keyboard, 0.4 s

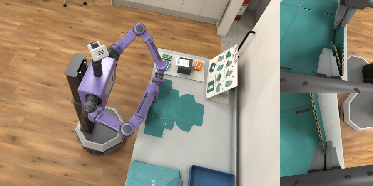R 185 1591 883, 1 100 0, -98 1 22, 7. L 234 1584 984, -16 62 -77, -98 0 21, 0. Base. Camera 1630, 6 85 52, 100 -7 0

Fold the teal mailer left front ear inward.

R> x7 L> d24 r1 w13
